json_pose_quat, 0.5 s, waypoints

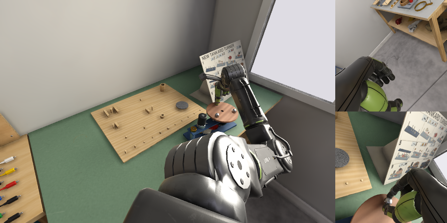R 44 -755 126, -1 0 -100, 18 -98 0, 4, tips 15 32 124, 16 59 125, 7 45 63, -10 43 56, -22 42 51. L 221 532 284, 1 1 -100, -71 -71 -1, 41, tips 15 -19 124, 21 -75 125, 4 -75 125, -13 -75 121, -28 -76 109. Base. Head -70 40. Camera 47 -80 592, 26 -72 -64, -94 -34 0
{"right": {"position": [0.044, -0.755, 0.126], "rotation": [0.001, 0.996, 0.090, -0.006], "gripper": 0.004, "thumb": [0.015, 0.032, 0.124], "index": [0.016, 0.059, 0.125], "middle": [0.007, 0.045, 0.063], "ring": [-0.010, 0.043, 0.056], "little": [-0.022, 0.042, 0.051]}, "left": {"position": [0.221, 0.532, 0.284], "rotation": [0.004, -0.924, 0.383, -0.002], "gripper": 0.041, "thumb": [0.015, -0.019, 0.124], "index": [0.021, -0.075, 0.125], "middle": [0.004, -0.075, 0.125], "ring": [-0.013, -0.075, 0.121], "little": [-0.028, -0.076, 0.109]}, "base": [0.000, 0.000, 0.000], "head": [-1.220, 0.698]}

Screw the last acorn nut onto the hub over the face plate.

{"right": {"position": [0.061, -0.729, 0.125], "rotation": [0.002, 0.988, 0.152, -0.005], "gripper": 0.000, "thumb": [0.017, 0.049, 0.119], "index": [0.019, 0.042, 0.119], "ring": [-0.010, 0.042, 0.056], "little": [-0.022, 0.042, 0.050]}, "left": {"position": [0.222, 0.533, 0.284], "rotation": [0.003, -0.924, 0.383, -0.001], "gripper": 0.040, "ring": [-0.012, -0.075, 0.121], "little": [-0.028, -0.077, 0.109]}, "base": [0.000, 0.000, 0.001]}
